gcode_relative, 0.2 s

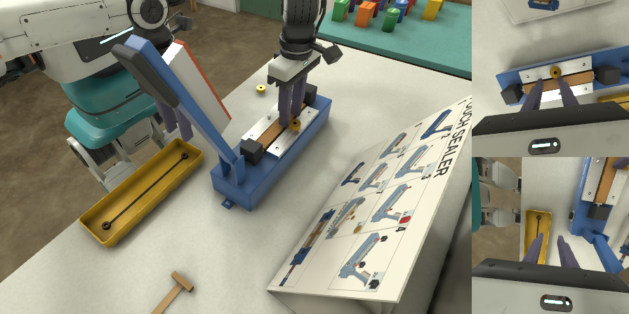R 383 -56 954, 0 0 -100, 100 7 0, 38. L 509 177 901, 0 -1 -100, 0 -100 1, 39. Camera 804 -299 1385, -48 46 -75, 74 67 -6

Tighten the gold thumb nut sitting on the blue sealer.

T1 G91 G1 X0.0 Y0.2 Z0.0
T2 G91 G1 X1.9 Y12.6 Z0.7 A0.0 B0.0 C0.0 S38.5
